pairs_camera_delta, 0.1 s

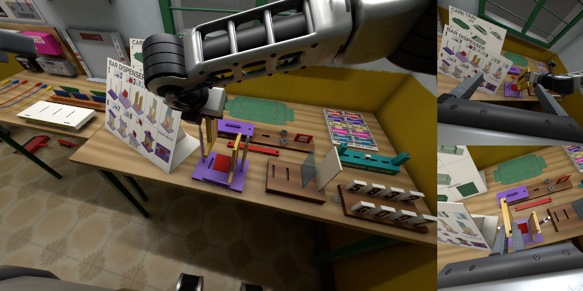R -26 -79 420, 19 10 98, 95 22 -20, 10. L -278 -125 218, 50 -21 84, 87 17 -47, 110. Base. Camera 527, 0 -66 -75

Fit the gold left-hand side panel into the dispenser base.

R: position x=-8 y=+32 z=+38 rotation rx=+0.0 ry=-0.2 rz=-0.1 grip=-10 | L: position x=+0 y=+0 z=+0
